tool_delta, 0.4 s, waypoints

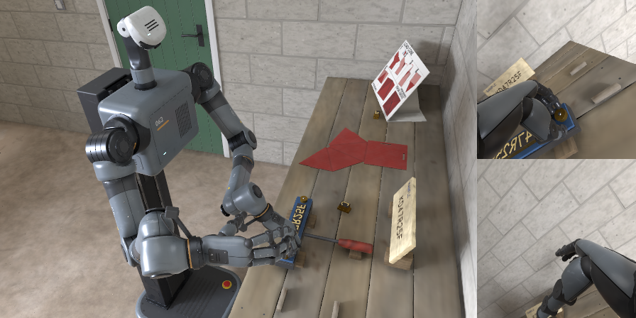R 5 593 554, 68 16 72, 74 -13 -66, 96, tips 17 -13 122, 29 106 123, 6 107 125, -18 107 121. L 66 965 792, 1 100 -1, -95 1 31, 32, tips 17 -22 124, 26 -72 124, 6 -70 124, -13 -40 66. Base. Camera 1056, -5 60 80, 100 8 0

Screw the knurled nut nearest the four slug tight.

R500499498500500500500t500500500 L528495502498503503501t500500500i500500500m500499500r500500499 B500500504
